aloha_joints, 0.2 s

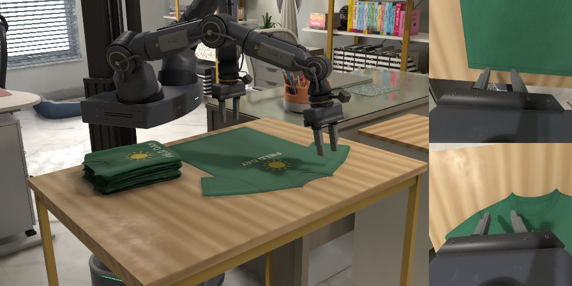R joints -1 76 -22 30 -4 62 27, 729 -274 58, 18 -10 -98, -50 -87 0, 45. L joints -34 55 7 106 -36 38 40, 355 -58 58, 0 0 -100, -50 -87 0, 45. Torso joints 542. Base. Camera 958 -1603 531, -37 87 -32, 92 38 -3
[-0.596, 0.957, 0.115, 1.852, -0.623, 0.662, 0.705, 0.41, -0.015, 1.331, -0.388, 0.531, -0.073, 1.077, 0.479, 0.41, 0.542, 0.000, 0.000, 0.000]

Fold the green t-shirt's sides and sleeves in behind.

[-0.595, 0.969, 0.108, 1.850, -0.628, 0.651, 0.707, 0.41, -0.013, 1.338, -0.388, 0.530, -0.073, 1.071, 0.480, 0.41, 0.542, 0.000, 0.000, 0.000]
